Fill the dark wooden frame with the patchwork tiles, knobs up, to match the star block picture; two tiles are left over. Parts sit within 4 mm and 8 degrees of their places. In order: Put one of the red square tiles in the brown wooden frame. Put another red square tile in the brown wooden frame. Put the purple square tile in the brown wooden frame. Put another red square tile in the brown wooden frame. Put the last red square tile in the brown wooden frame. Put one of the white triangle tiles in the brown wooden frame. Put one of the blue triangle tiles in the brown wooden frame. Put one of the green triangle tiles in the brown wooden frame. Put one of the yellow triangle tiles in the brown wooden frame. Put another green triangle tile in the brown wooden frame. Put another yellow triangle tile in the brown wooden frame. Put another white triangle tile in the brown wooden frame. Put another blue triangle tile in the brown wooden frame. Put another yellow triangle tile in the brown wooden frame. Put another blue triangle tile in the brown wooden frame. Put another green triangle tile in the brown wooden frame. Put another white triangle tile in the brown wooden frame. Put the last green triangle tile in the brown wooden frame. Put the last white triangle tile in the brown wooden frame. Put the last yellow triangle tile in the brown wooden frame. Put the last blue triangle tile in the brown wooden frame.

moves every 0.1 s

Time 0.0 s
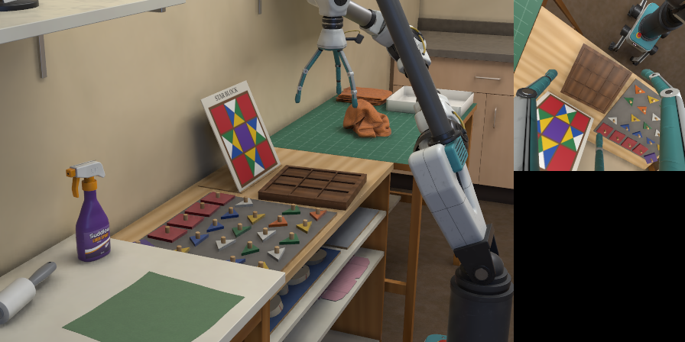C519 R550638813500600500466500406175t500404700i583548700m417548700e612607862

R501499499
B500503499
B500512498
B501525496
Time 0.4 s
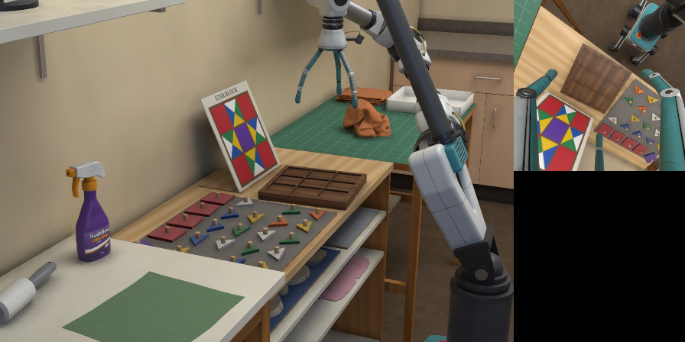C519 R550638812500600499466499406175t500404700i583548700m417548700e612607860

B502538495
B502549493
B503557492
R500498496 B503563490
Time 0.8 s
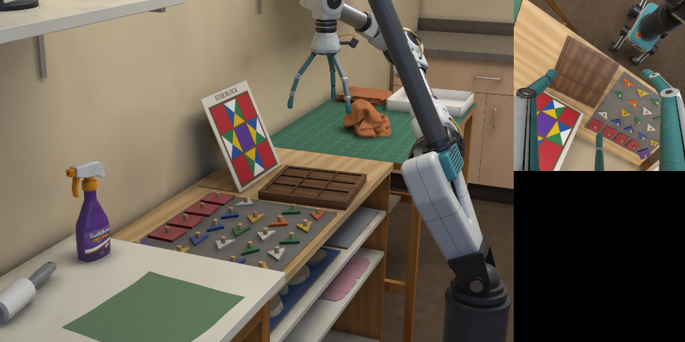C519 R544638794500600500464500407175t500404700i583548700m417548700e606606843

B503567490
B503568490
B503567490
B503563490
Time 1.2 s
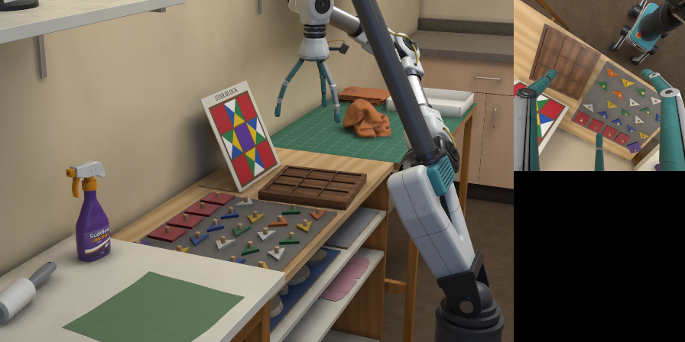C519 R535638771500600500461500408175t500404700i583548700m417548700e599606819

B503557491
B503549493
B502539495
B501527496
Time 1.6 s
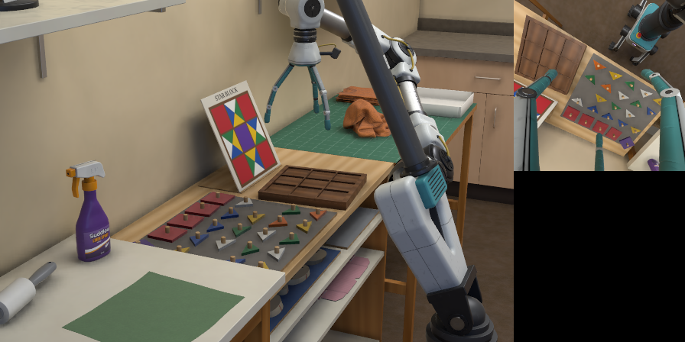C519 R529638756500600500460500409175t500404700i583548700m417548700e594607801

B500514498
hold
hold
hold
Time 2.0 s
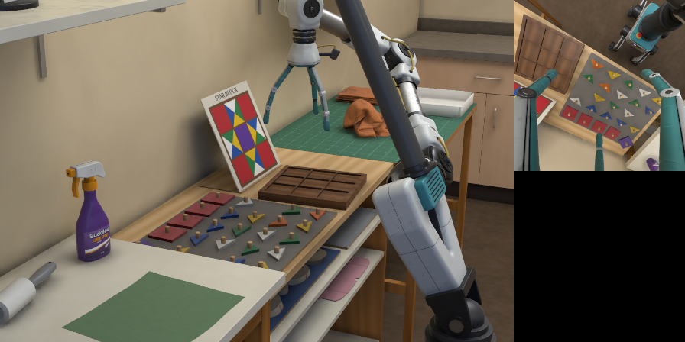C519 R528638754500600500459500409175t500404700i583548700m417548700e594607799

hold
hold
R498499496 B500500500
R493504501t500506500i495497500m505497500
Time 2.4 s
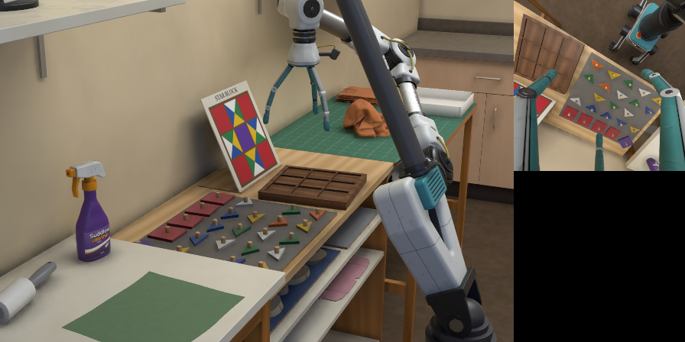C519 R528638754500600500459500409175t500404700i583548700m417548700e593607798

R486510507t500512500i490494500m510494500
R478517513t500512500i490494500m510494500
R471521517t500511500i491495500m509495500
R468524518t500511500i490495500m510495500
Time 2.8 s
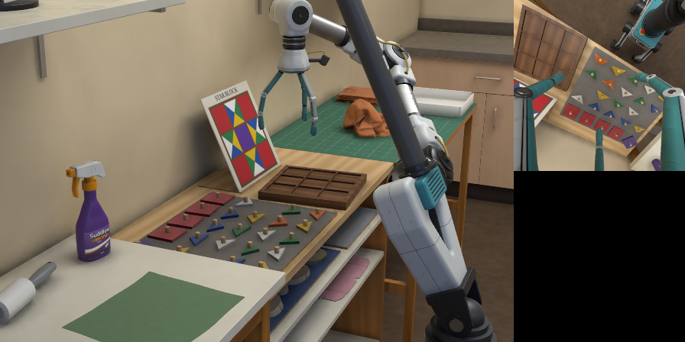C519 R522643758500600500459500409152t500418700i572541700m428541700e590609799

R466525520t500511500i490495500m510495500
R466526520t500511500i491495500m509495500
R465525520t500511500i491494500m509494500e484509502
R466525519t500511500i491494500m509494500
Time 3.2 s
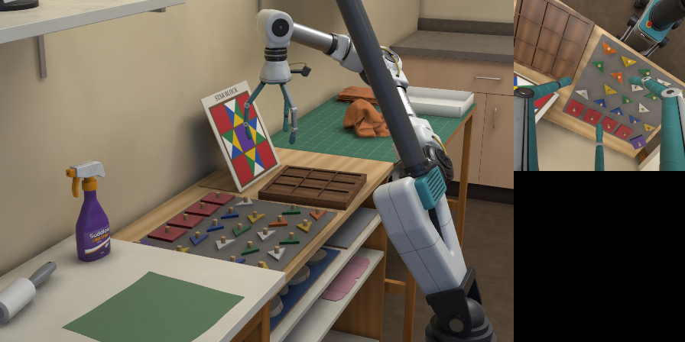C519 R509653766501600499459500409120t500434700i558534700m442534700e585613800

R465525519t500511500i490494500m510494500
R466526519t500511500i490494500m510494500
R465526520t500511500i490494500m510494500
R466526519t500511500i490494500m510494500
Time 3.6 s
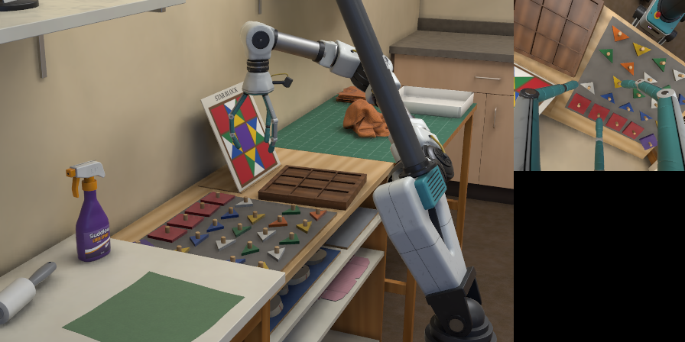C519 R497661773501600499459500409092t500449700i546526700m454526700e578615800

R466525519t500512500i490494500m510494500
R466525519t500512500i490494500m510494500
R466525520t500512500i489494500m511494500
R466526519t500512500i489494500m511494500
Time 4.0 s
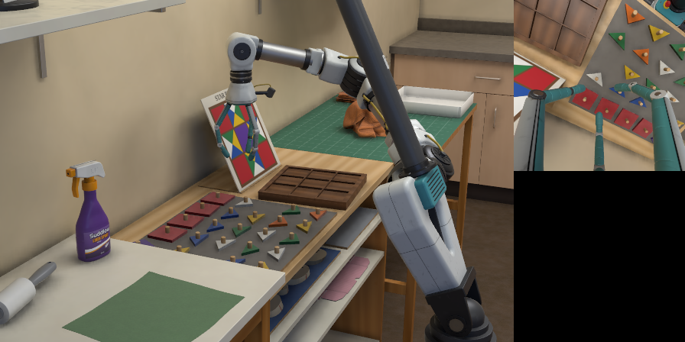C519 R486670780501600499459500409062t500464700i533519700m467519700e571619799

R467527519t500513500i489494500m511494500
R469529518t500502499i498499499m502499499
R471532517t500506498i492496498m508496498e477513496
R475536514t500503500i498499500m502499500e481515497
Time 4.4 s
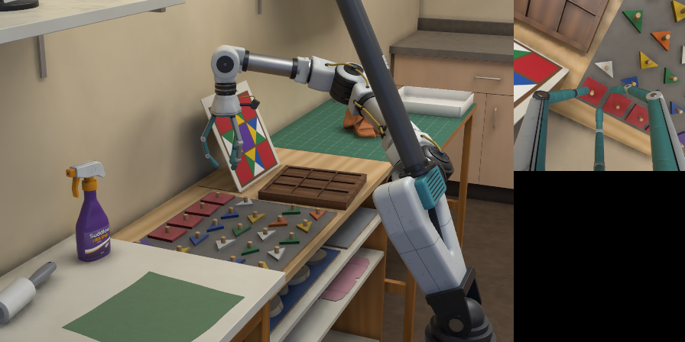C519 R475680786501600499459500409043t500473698i524514699m476514699e563623798

R479539511t500504501i497498501m503498501e484517499
R485540508t500499501i501500501m500500501e487520502
R490539505t500505499i492495498m508495498
R495530502t500501500i498499500m502499500
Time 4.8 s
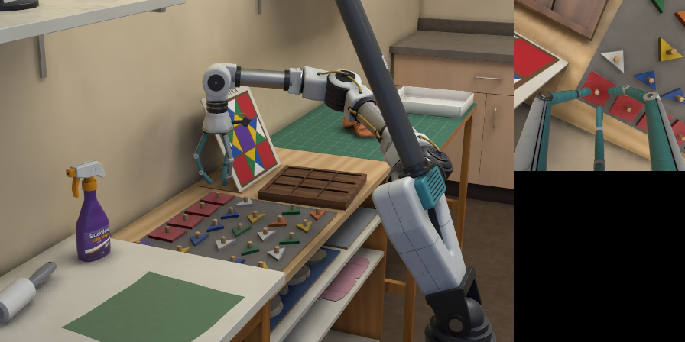C519 R470692789501600500459500409038t500475699i522513699m478513699e559628798

R499521500t500505499i495497499m505497499
R500511500501500500500t500498501i502501501m498501501
hold
hold
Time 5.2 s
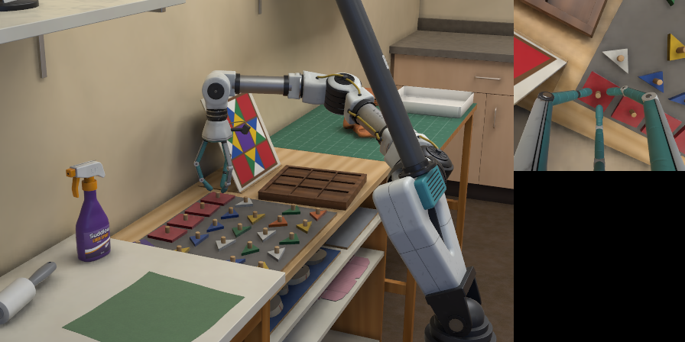C519 R470698789501600500459500409033t500477700i520511699m480511699e559631799

Rt500499500i501501500
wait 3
R500498498
R501497497
hold
hold
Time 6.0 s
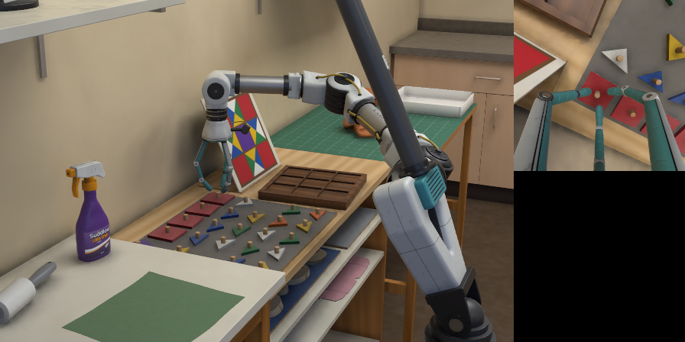C519 R470698789501600500459501409035t500476700i521512699m480512699e559630799

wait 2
R500505500t500505500i497498500m504498500
R499512502t500511500i492495500m508495500
R499515503t500512500i490494500m510494500
R499513502500500501500t500506500i490494500m509495500
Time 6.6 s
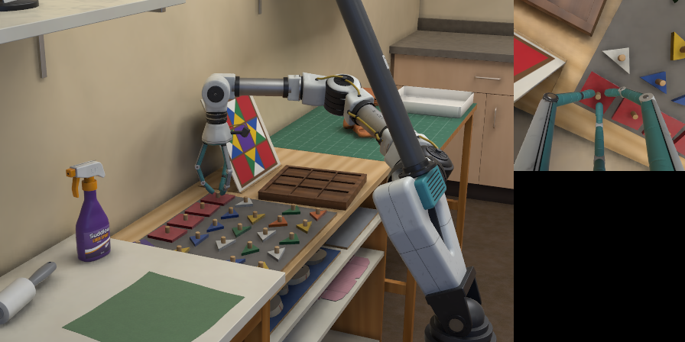C519 R469701790501600500459501409018t500486700i514508699m487508699e558632799

R500507500t500505500i496498500m504498500
Rt500502500
R501500499t500507498i495497498m506496498
Rt500508497i491495496m510494496
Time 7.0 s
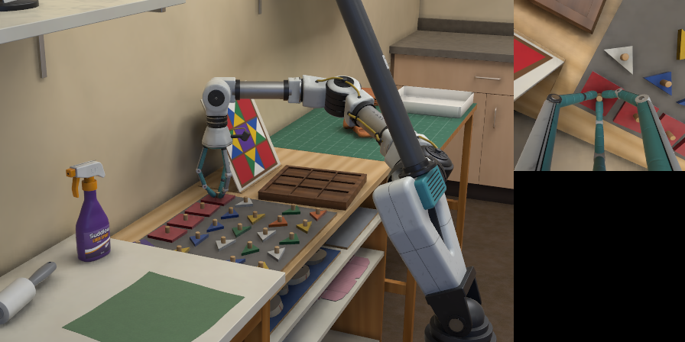C519 R469703790500600500459500409010t500489700i510506699m490506700e559633800

Rt500507497i493496497m509495496
Rt500507497i491495496m510494495
Rt500508497i490494496m511493495
Ri489494495
Rt500509497m511493495
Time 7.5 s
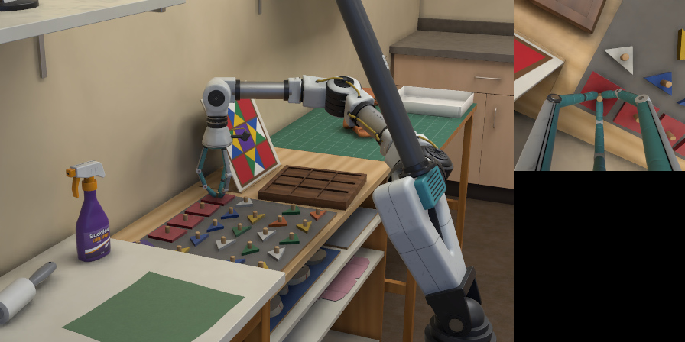C519 R469703790500600500459500409007t500490699i509505699m492505699e559633800

Rm512493495
R500493499i488494496
R501484499t500510497m513493495
R509473498i488493495
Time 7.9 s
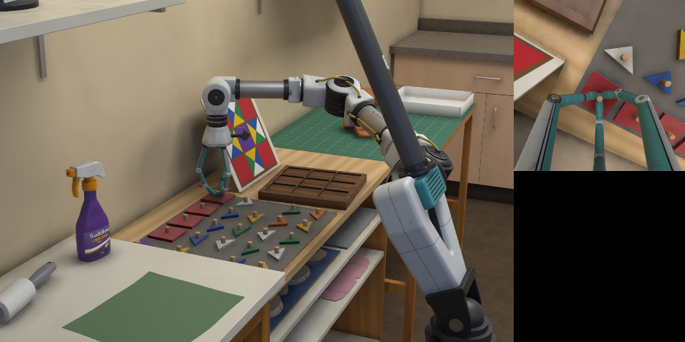C519 R469702790500600500459500409007t500491699i509506699m492505699e559632800

R523465497i487493494m513492494
R541465499i486492494m514491494
R556472505t500510496
R564482511
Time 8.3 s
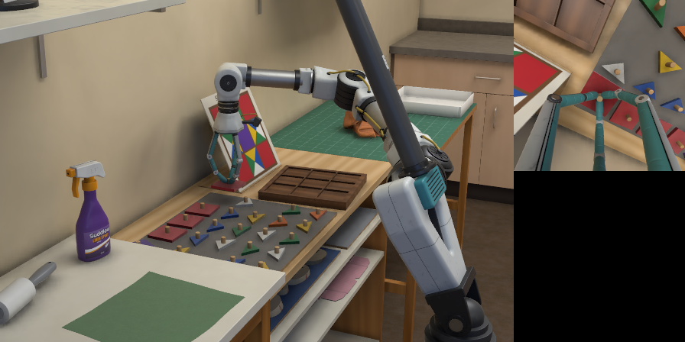C519 R480691790499600501459500409007t500491699i509506698m491505699e569629803

R563490516499499499500
R558495520499498499500t500512496i485491494m516491493e551508517
R551497523
R546498526500498499500
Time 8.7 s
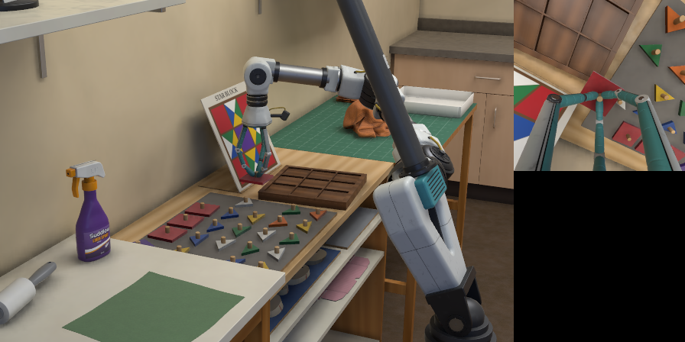C519 R499689797499600500461500408007t500491699i509506699m492505699e587631810

R540498528500498499500
R536500531500498499500
R532499532500498499500
R529498534500498500500
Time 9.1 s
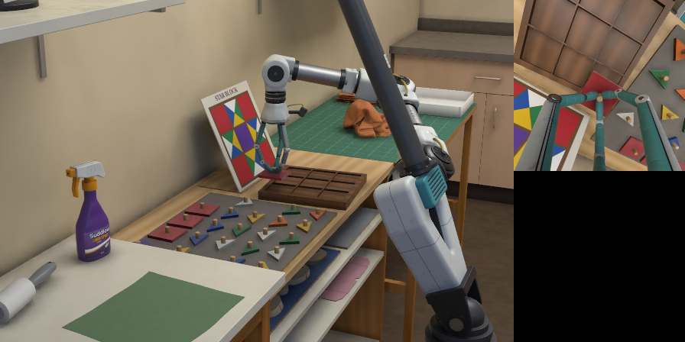C519 R512689807500600500463499407007t500491699i509506699m492505699e599635813

R525498536501498500500
R522498537501498500500
R521498538501498499500t500511496i484492493m516491493
R519499539500498499500
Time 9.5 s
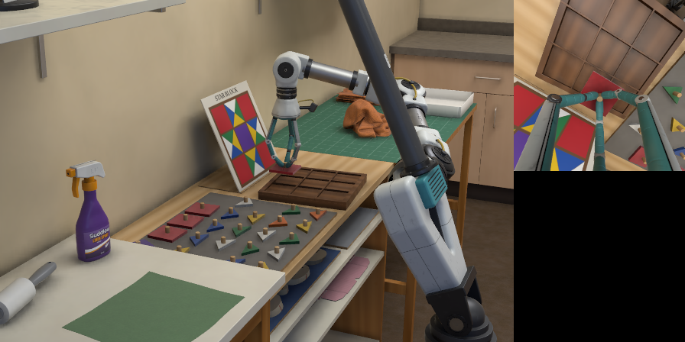C519 R518689818499600500465500406007t500491699i509506699m492505699e606638814

R518499540500498499500
R516500540500498500500e506503500
R515501540501498500500
R514506536
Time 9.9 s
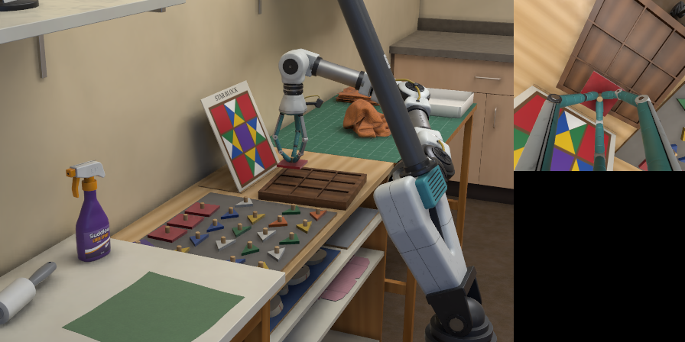C519 R524689831500600499467499406007t500491699i508506699m492505699e609640814

R512514530
R509518521
R505518511
R502512504
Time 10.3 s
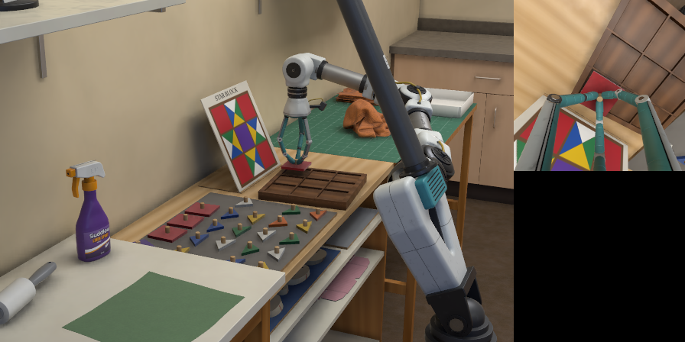C519 R528695842500600500468500405007t500491699i508506699m492505699e611642814

hold
hold
hold
hold
R501500498500499500500
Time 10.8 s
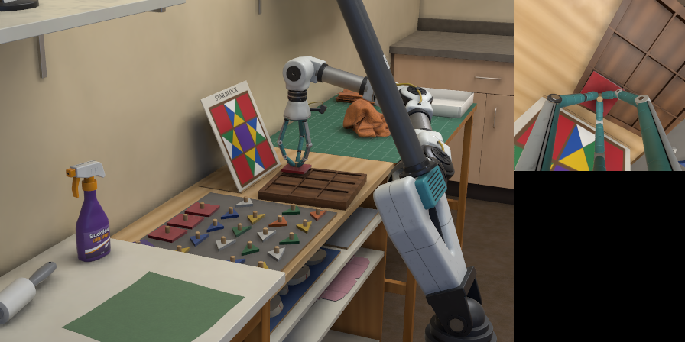C519 R528697842500600500468500405007t500491699i508506699m492505699e611643815

R502501499500498500500
R502505499500497500500
R501507499
R500508498500499500500
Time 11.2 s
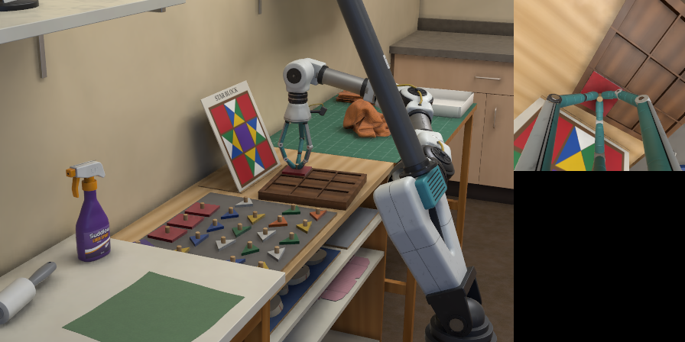C519 R528699842500600500470500405007t500491699i508506698m492505699e612644815

R500505498m517491492
hold
R501501499
hold
Rm517492493
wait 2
R500499499
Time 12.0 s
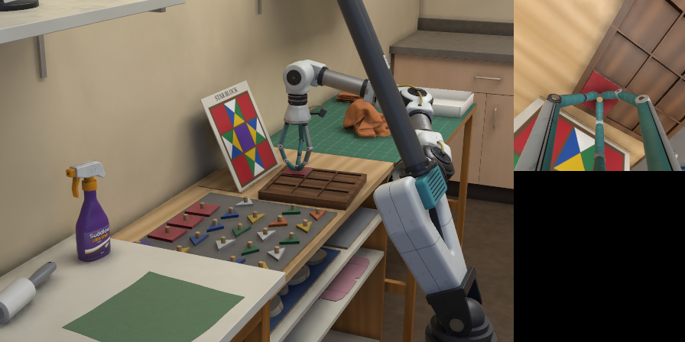C519 R528700842500600500470500405007t500491699i508506698m492505699e612644815

R500497499
R499497499
hold
R499499498
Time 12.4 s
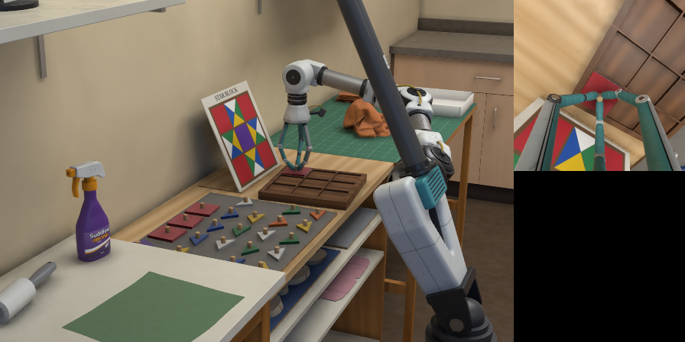C519 R528700842500600500470500405007t500491699i508506698m492505699e611644815

R500501498
hold
Rt500509497i487493495m514493494
Ri486493495m515493494
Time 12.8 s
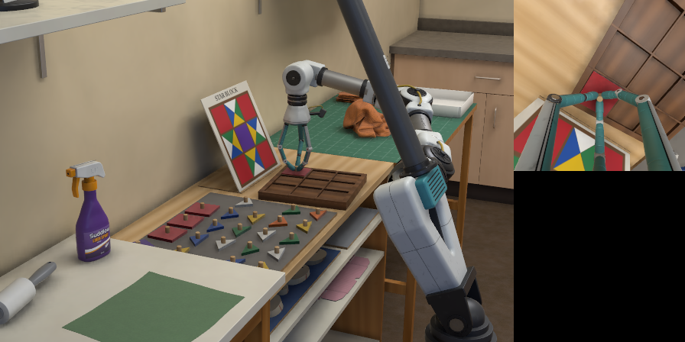C519 R528700842500600500470500405007t500491699i509506698m492505699e612644815

Rt500508497i487494495m514494494
Rt500507498i489495496m512495496
Ri488494495m513494495
Rt500504499i494497498m506497498
Rt500501500i499500500m501500500
Rt500499500i501501500m499501500
Rt500499500i501501500m499501500
Rt500498500i501501500m498501500
Rt500497500i502501500m497501500
R501493499t500490500i507504500m492504500
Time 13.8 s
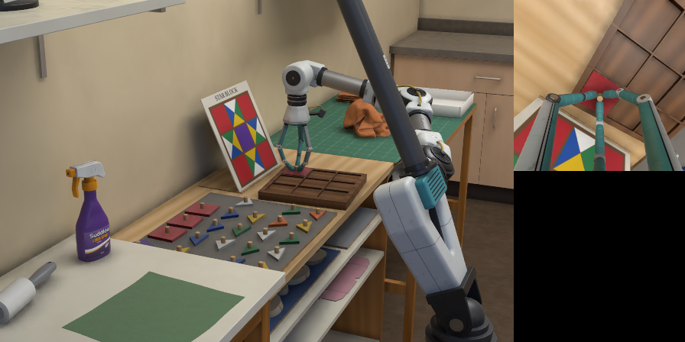C519 R527700842500600500470500405013t500488699i512507699m489507699e611644815

R501484499t500489500i509505500m490505500
R496475493t500491500
R486471482e484485497
R474474469
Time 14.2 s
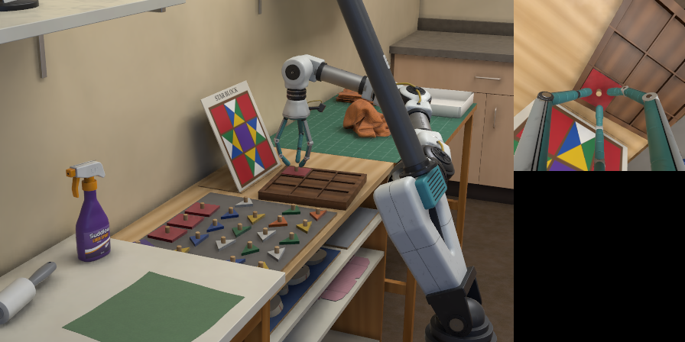C519 R526694841500600500470500405034t500476699i520512699m480512699e610642814

R464481459
R458489452i501500500
R456495450
R455498449e461489494
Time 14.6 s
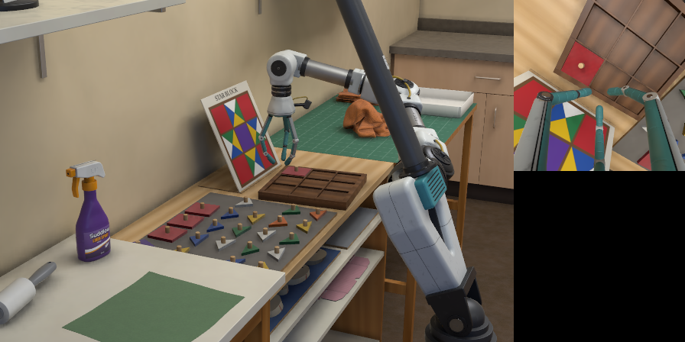C519 R513690827500600500470500405035t500476699i521512699m480512699e600637813

R456499449e462487492
R456498449
R456498450
R455499450
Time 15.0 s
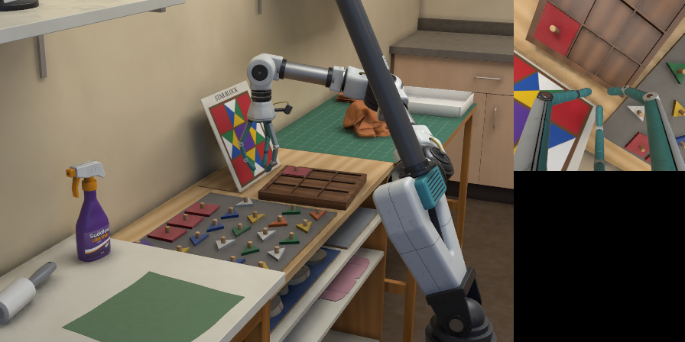C519 R499690811501600500470501405035t500476699i521512699m480512699e587632810

R455499450
R456499449
R456499449
R456498449e454494478
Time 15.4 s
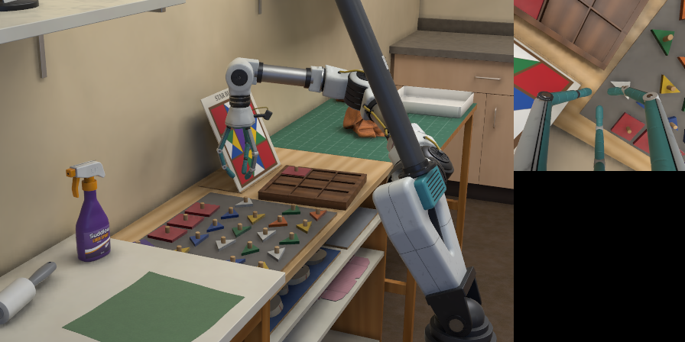C519 R484690794501600500470500405035t500476699i521512699m480512699e572629805

R456498449e452495475
R456500450e452495472
R456503450
R460510455
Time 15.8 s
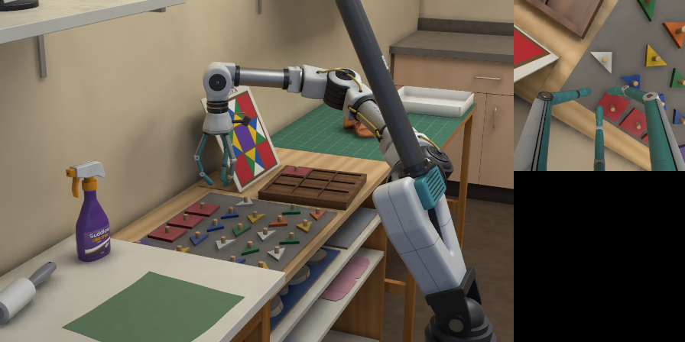C519 R469690778501600500470500405035t500476699i521512699m480512699e556627795

R468517463
R478520475
R489517486
R496512494
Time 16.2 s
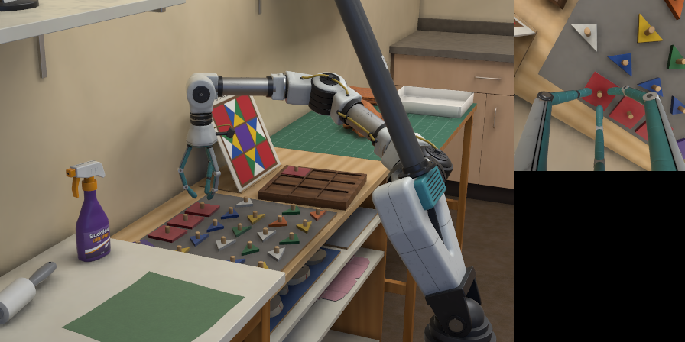C519 R460696768501600500470500405035t500476699i521512699m480512699e547629790

hold
hold
hold
hold
R501505499t500505500i496497500m504498500
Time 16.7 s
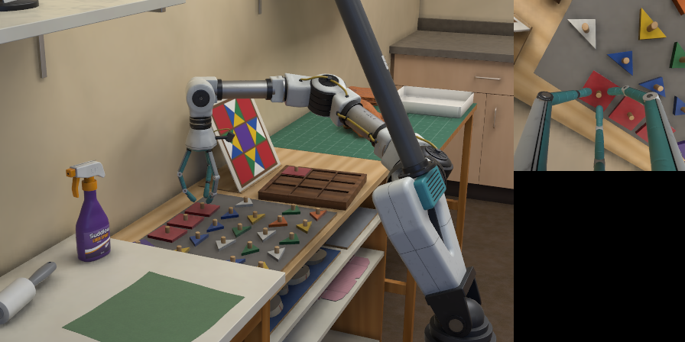C519 R460698768500600500470500405035t500476699i521512699m480512699e547630790

R500511499t500511500i491495500m509495500
R500514500t500511500i490494500m509494500
R500512500t500505500i491495500m509495500
R501507499t500504499i495497499m505497499
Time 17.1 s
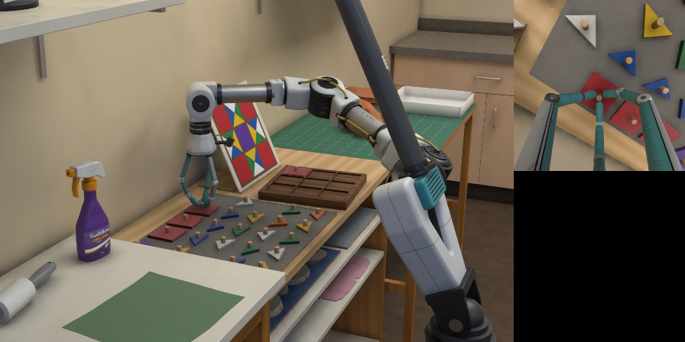C519 R460702768500600500470500405013t500487699i511507699m489506699e547631791

R501503499501500501500t500502500i499500500m501500500
Rt500501500i498499500m502499500
Rt500505498i492495497m508495497
R500498499500500500500t500510496i485491494m515491494
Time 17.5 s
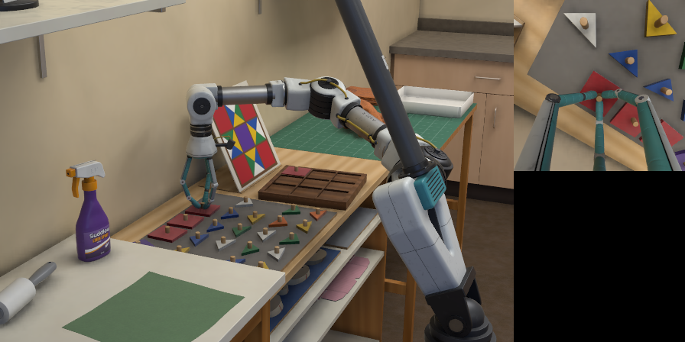C519 R460703768500600500470500405009t500488699i509505699m491506699e547632791

Rt500512496i484491493m516490493
Rt500512496
Rt500507498i490495496m510494496
R501499498
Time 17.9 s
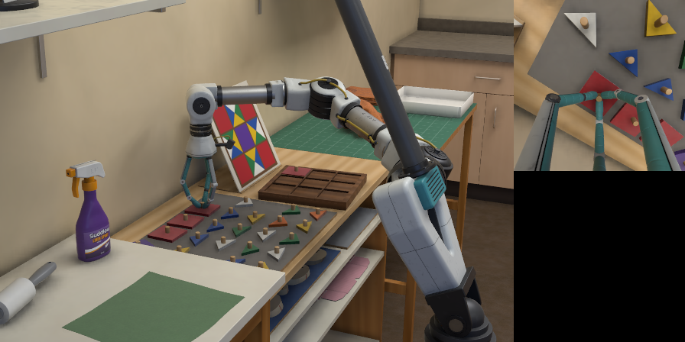C519 R460703768500600500470500405007t500489698i508505699m492505699e547632791

hold
R501494498
R501484499
R505472502
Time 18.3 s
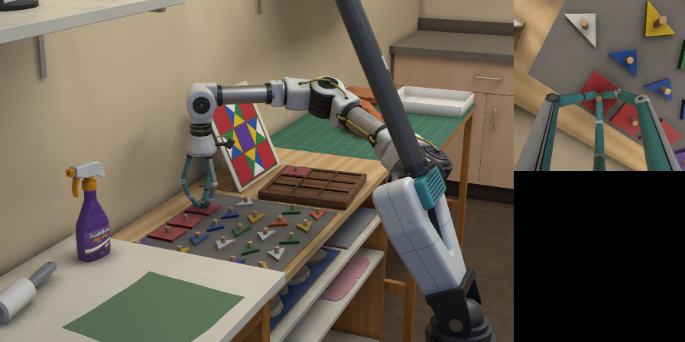C519 R460703768500600500470500405007t500489699i508505699m492505699e547631791

R513462507
R526463515
R541471524
R552483531500499500500e548496529
